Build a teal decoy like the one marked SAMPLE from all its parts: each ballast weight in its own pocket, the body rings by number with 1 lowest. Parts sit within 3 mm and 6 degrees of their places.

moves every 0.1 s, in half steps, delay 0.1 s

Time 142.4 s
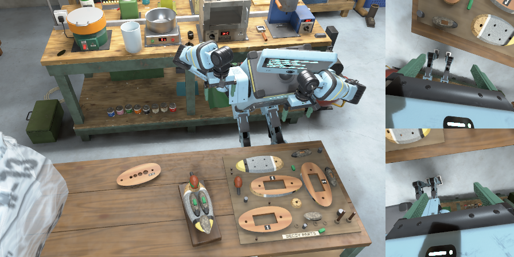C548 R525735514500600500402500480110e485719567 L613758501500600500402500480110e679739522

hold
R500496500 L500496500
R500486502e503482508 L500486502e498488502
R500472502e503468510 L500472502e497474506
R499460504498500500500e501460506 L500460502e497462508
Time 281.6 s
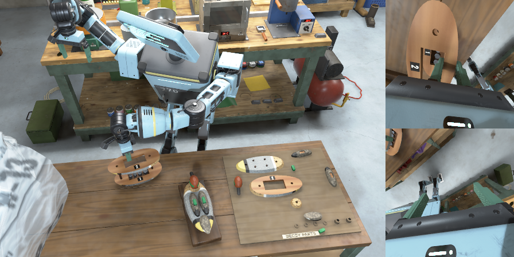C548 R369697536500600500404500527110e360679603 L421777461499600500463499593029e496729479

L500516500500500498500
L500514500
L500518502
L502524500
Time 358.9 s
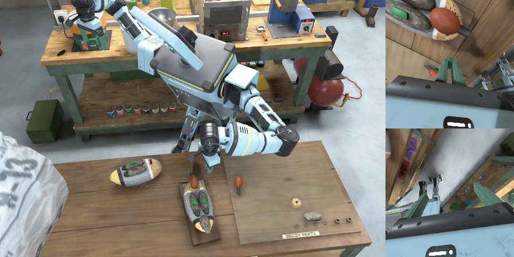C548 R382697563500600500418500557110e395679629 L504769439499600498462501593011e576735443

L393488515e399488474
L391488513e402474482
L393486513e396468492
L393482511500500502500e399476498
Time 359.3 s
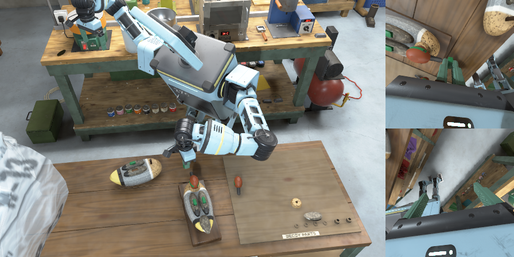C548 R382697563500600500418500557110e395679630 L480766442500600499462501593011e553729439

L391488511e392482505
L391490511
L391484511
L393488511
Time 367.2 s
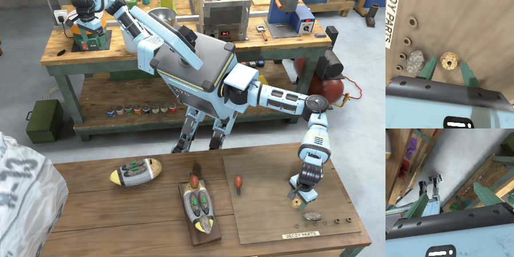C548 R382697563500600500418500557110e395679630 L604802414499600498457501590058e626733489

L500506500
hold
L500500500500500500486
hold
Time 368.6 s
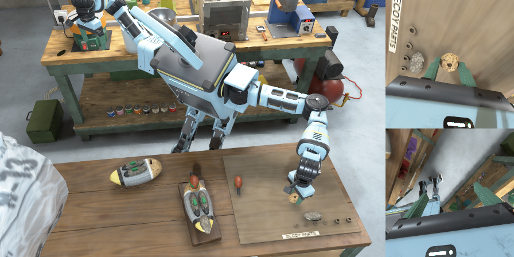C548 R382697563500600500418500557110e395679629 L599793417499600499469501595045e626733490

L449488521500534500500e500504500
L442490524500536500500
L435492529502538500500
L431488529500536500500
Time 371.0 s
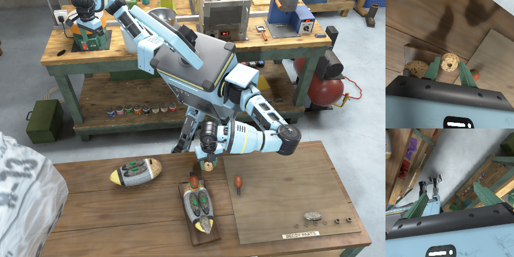C548 R382697563500600500418500557110e395679629 L506780450500600499598500522045e583735446

L425488514500536500500
L423492514500536502500
L424492512500536502500
L424490512500536500500
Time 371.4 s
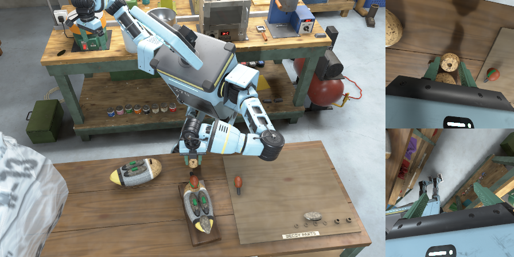C548 R382697563500600500418500557110e395679629 L489778453500600500600500494045e565735440

L424490510500536500500
L424492510500536502500e420490495
L424492512500536502500e421488499
L424490512500536502500
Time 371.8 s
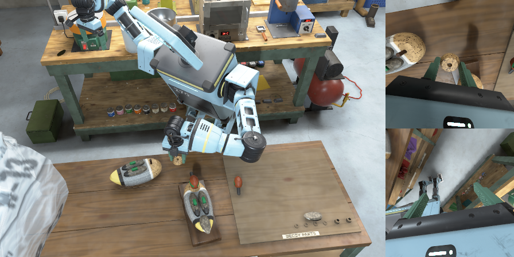C548 R382697563500600500418500557110e395679629 L475776456500600500595500470045e552734439

L424490510500536502500
L426492510500536500500
L432494509498536500500
L438498508498534502500
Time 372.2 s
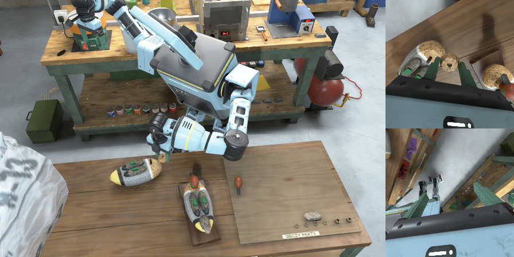C548 R382697563500600500418500557110e395679629 L456774458500600499582500442045e531733441

L449502507500530502500
L454506508500526500500
L465514505500518500500
L477520503500510502500
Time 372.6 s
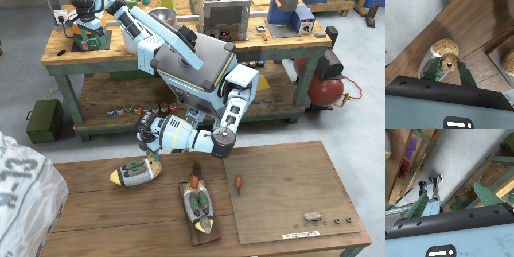C548 R382697563500600500418500557110e395679629 L446776460500600499569500427045e521734443

L488514500500506502500
L496506501
hold
hold
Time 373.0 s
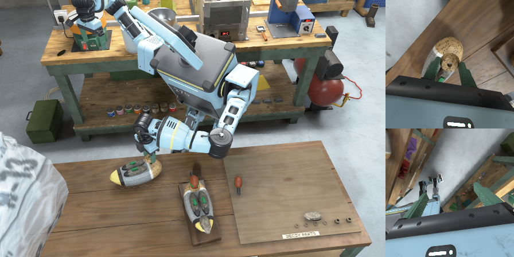C548 R382697563500600500418500557110e395679629 L445778460499600499567500426045e520735444

hold
L500506500
L502512500502498500500
L502514500e504502499
L500514500
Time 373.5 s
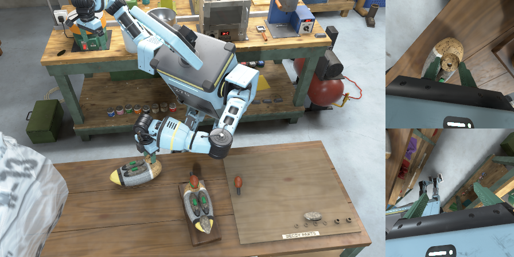C548 R382697563500600500418500557110e395679629 L445779460499600500567501426045e521736444

L500520500
L500530500
L500530500
L500526502
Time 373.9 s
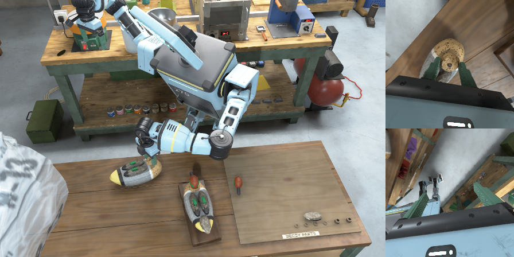C548 R382697563500600500418500557110e395679630 L445784460499600500568501426045e521737444

L500516502
hold
hold
L500502500500500500510
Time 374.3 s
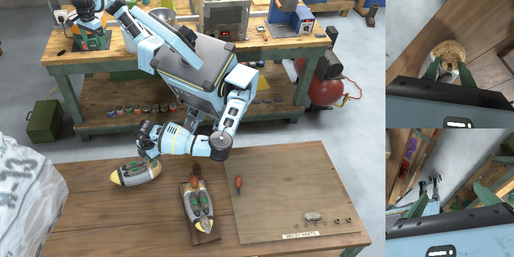C548 R382697563500600500418500557110e395679630 L445787460499600500568501426045e521739444

hold
L500502500
hold
L500492500
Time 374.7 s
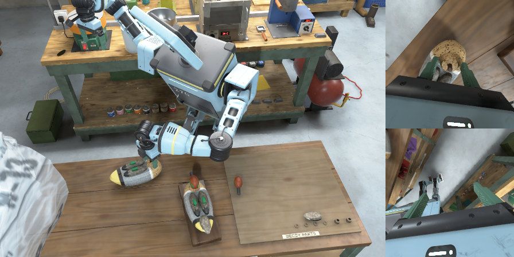C548 R382697563500600500418500557110e395679630 L445787460498600500568501426055e521739444

L500476500
L506460499500496500500
L519448495500492500500
L536456491500484500500
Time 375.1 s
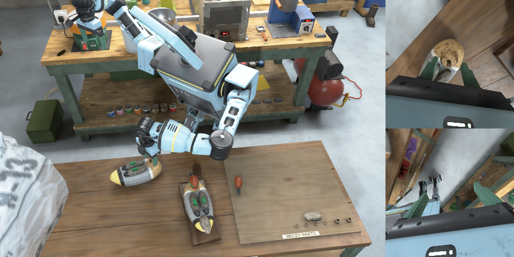C548 R382697563500600500418500557110e395679630 L447779460499600500570501428055e523736443

L550476489500476500500e546484486
L562494487500470500500e561492484
L575502484500466500500e575502484
L585506482502464498500e583506487
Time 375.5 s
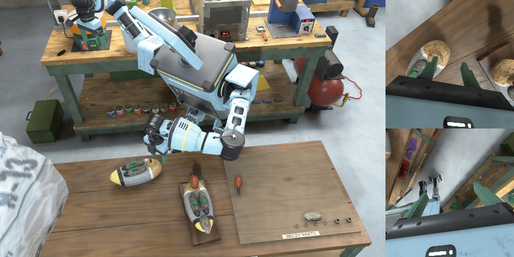C548 R382697563500600500418501557110e395679629 L458777457498600499582501442055e532734441

L592508481502464498500e594506491
L594508481500466500497
L596508481500464498500
L596508479500464498500
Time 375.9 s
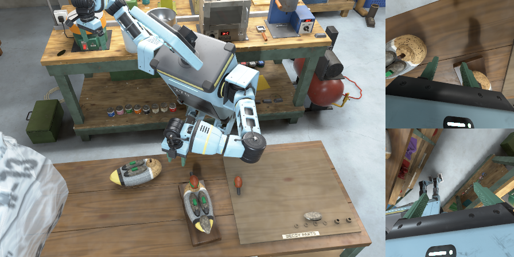C548 R382697563500600500418501557110e395679629 L481778452498600500595502470052e557736439

L594508479500466500500
L594508479500464500500
L594508479500464498500
L594508477500466498500e594492537
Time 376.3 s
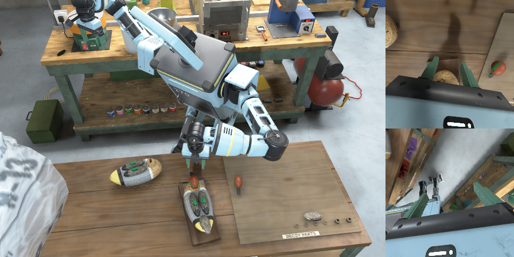C548 R382697563500600500418501557110e395679629 L501780448498600499600502497052e579737444

L594508475502464498500
L592508475502464500497
L592508475500464500500
L593508473500464498500
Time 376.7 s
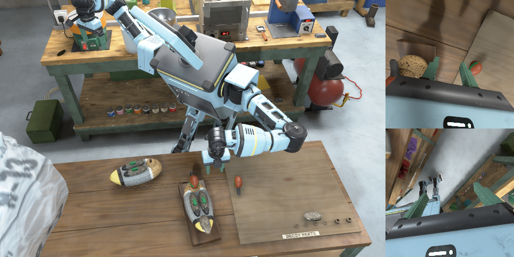C548 R382697563500600500418500557110e395679630 L519782442498600500598502521049e594736452

L591508470500466498500
L589508470500466500500
L589508468500464500500
L592508466498464500500
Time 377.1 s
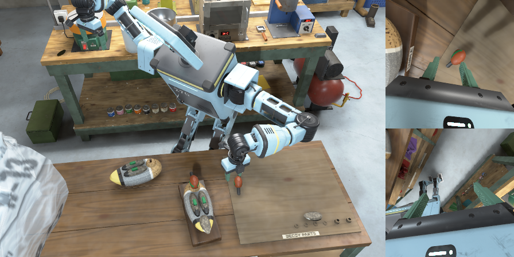C548 R382697563500600500418501557110e395679630 L539784436498600500589502546049e610735465

L592508464498464498500
L590508464500464498500
L588508464500464500500e529500540
L586508464500466500500
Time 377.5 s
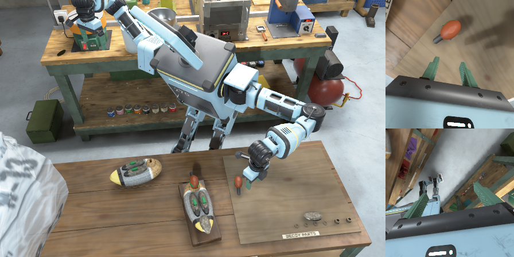C548 R382697563500600500418501557110e395679630 L559786428499600500572501569049e619734476

L588508460500466500500
L588510460500464500500
L586508460498464500500
L587508458498464498500
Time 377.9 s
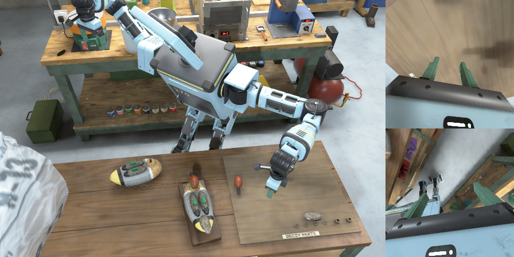C548 R382697563500600500418500557110e395679629 L581788418498600499548502587049e624733484

L587508458500464498500
L585508457500464500500e499506496
L587508458498466500500e497508494
L582508459498466500500
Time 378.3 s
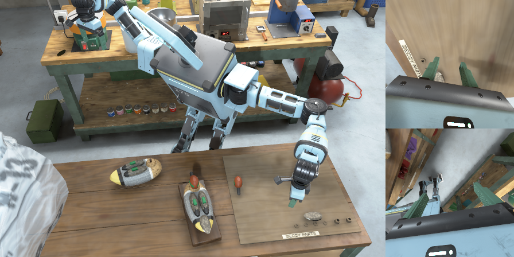C548 R382697563500600500418500557110e395679629 L600790408498600499523502597049e623734483

L578510462500464498500
L567512467500468498500
L556516472498472500500
L543520478498478500500
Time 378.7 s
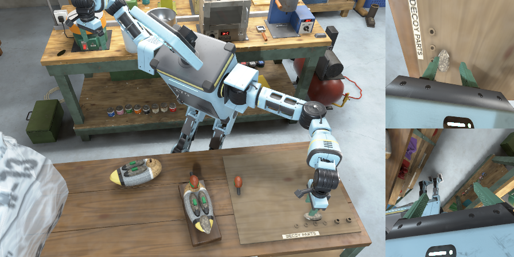C548 R382697563500600500418500557110e395679629 L616792401498600499498501600049e621734479

L528524486500488498500
L513520492500494498500
L505512497
hold
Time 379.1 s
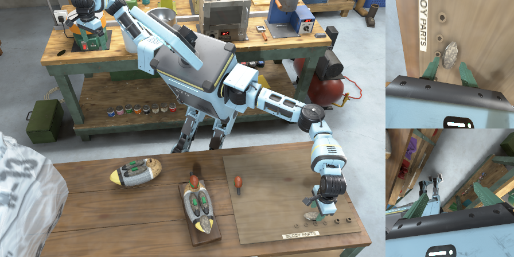C548 R382697563500600500418500557110e395679629 L620796399499600499492501600049e619735477

hold
hold
hold
L500510498
L502520498498502500500
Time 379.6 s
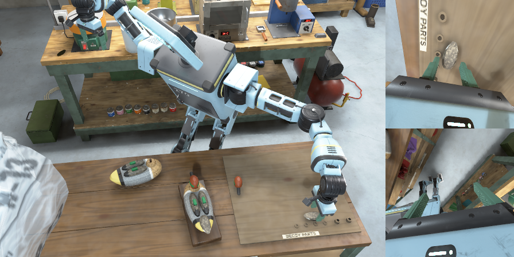C548 R382697563500600500418500557110e395679629 L620797399499600499492501600049e619735477

L502522500
L502520500
L500514500
L498506500
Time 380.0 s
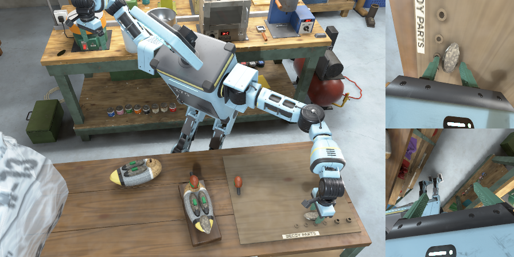C548 R382697563500600500418500557110e395679629 L620802398499600498493502600049e619735476

hold
hold
L500500500500500500481
hold
hold
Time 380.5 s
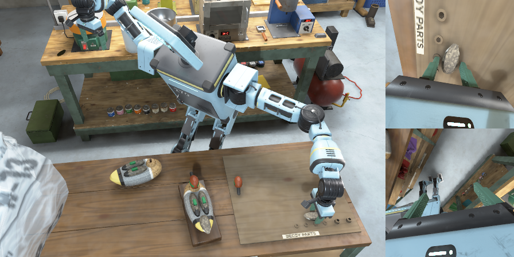C548 R382697563500600500418500557110e395679629 L620802399499600498493502600038e619735476

hold
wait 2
L500490500500500500490
L500480500
L500468500
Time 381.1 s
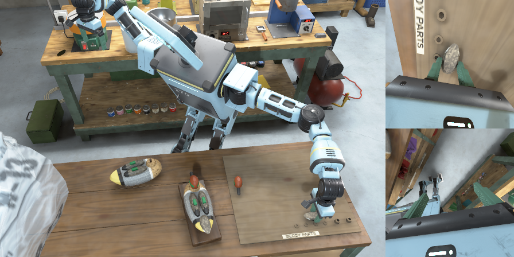C548 R382697563500600500418500557110e395679629 L620801398499600498493502600037e619735476

L500460500
L500464500
L500476500
L500488500
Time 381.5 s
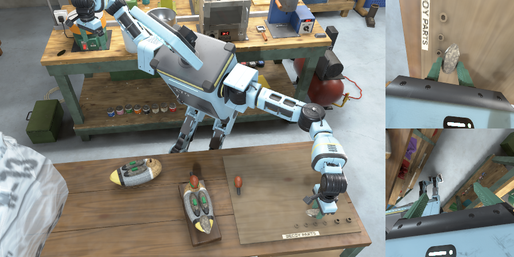C548 R382697563500600500418500557110e395679629 L620793399499600498493502600037e620734477

hold
hold
B500499500
B503495500
B509487500
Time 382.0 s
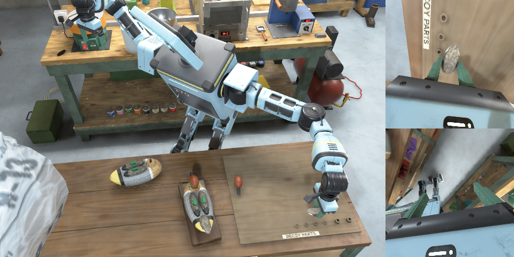C548 R382697563500600500418500557110e394679630 L620792399499600498493502600037e619734477

B514479500
B517474500
L496498499500500500500 B516475500
L502500500 B513480500
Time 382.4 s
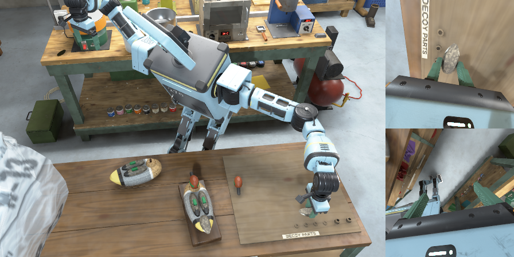C548 R373697563500600500418500557110e386679630 L610792399499600498493502600037e610734477

L504502501 B508488500
hold
hold
hold
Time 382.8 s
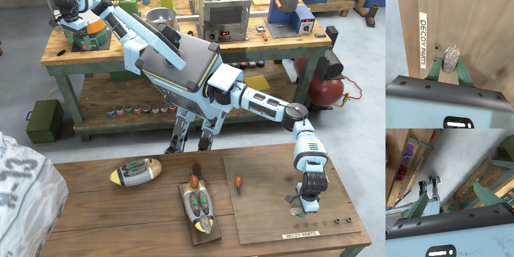C548 R365697564501600500418501557110e378679630 L602792399499600498493502600037e603734478

hold
hold
hold
hold
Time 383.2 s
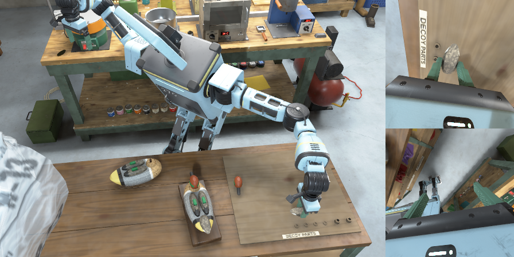C548 R366697564500600500418500557110e379679630 L603792399499600498493502600037e603734478

hold
L500484500
L500462500
L500436500500498500500
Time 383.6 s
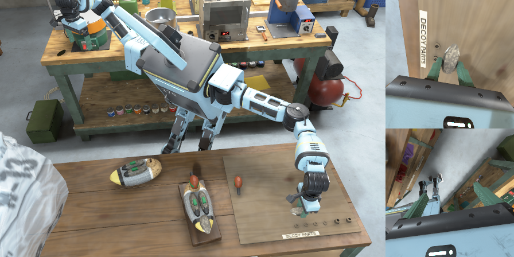C548 R366697564500600500418500557110e379679630 L603789399499600498493502600037e603734478

L498416500
L492404501500498500500
L483402504502498500500
L458412508502496500500
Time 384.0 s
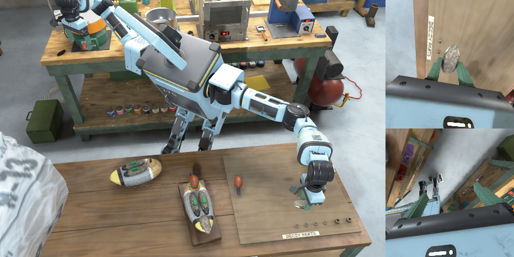C548 R366697564500600500418500557110e379679630 L602770399499600497491503600037e602733475

L431430515
L412460520500496498500
L400484522500494500500
L394498523
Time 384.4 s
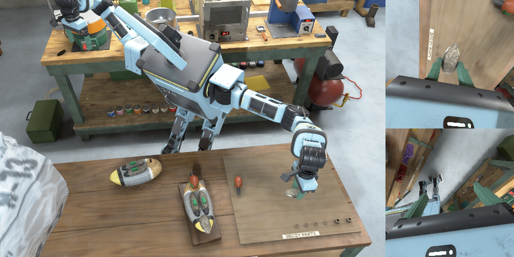C548 R366697564500600500418500557110e379679630 L589758402500600497489502599037e601732474

L394504523502496502500
L392506521
L392504523502496500500
L392504523502496500500
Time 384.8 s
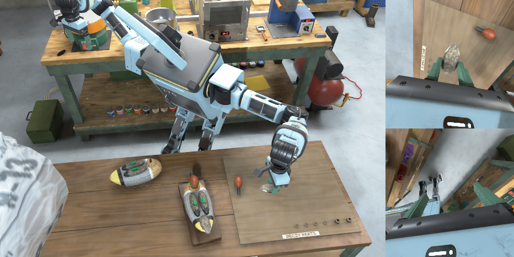C548 R366697564500600500418500557110e379679630 L563758408500600498485502599037e598733471

L392504523500496502500
L392506523500496502500
L394504523502496500500e463500459
L396504524502496500500e456498455
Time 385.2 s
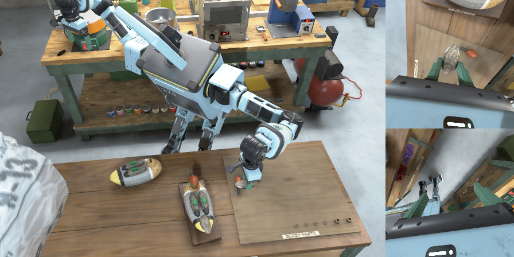C548 R366697564500600500418500557110e379679630 L540759413499600498482502598037e591734462

L394502523500496502500e452498457
L394504523500496502500
L396502522500496500500
L394504523500496500500
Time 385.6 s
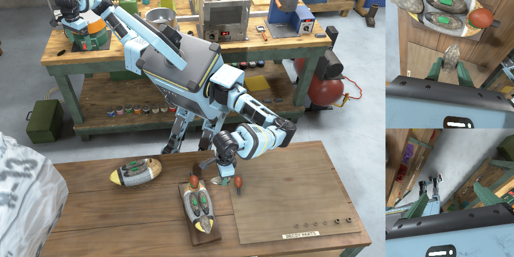C548 R366697564500600500418500557110e379679630 L516759419499600498479502598037e578734452

L394504523500496502500e427490459
L394504523500496502500e430480466
L396502524500496500500e426474469
L396502524500496500500e419474473
